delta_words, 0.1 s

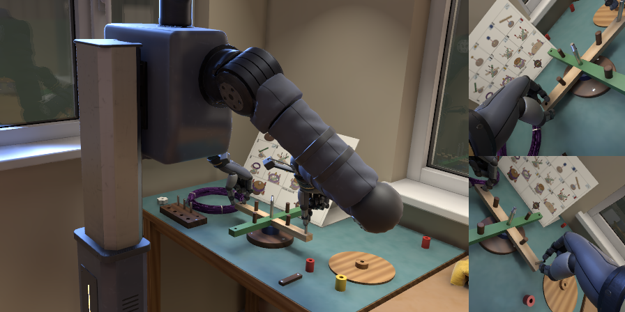R 218 546 1286, 1 100 3, 43 -3 90, 3, tips 15 33 124, 16 58 126, 7 45 63, -10 43 56, -22 42 51. L 36 578 1482, 0 100 0, -92 0 -39, 9, tips 15 -30 124, 15 -64 125, 7 -44 74, -10 -40 66, -22 -39 60. Base. Camera 658, 1 28 96, 100 -4 0

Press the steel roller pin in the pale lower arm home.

R left 1 up 13 near 3 open 3t500498500i499504500m500499504r500497504l501498505 L right 0t500501500i500500500m500501499r500500500l500500500 B500500500
